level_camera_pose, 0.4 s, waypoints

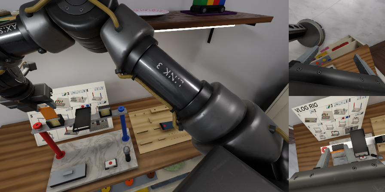R -363 329 351, -14 89 44, 95 1 30, 43. L -511 384 -103, 0 100 0, -91 0 42, 110. Base. Head -38 38. Camera 679, 0 62 78, 100 0 0
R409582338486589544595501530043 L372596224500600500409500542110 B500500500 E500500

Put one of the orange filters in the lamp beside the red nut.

R409583338486589544595501530036
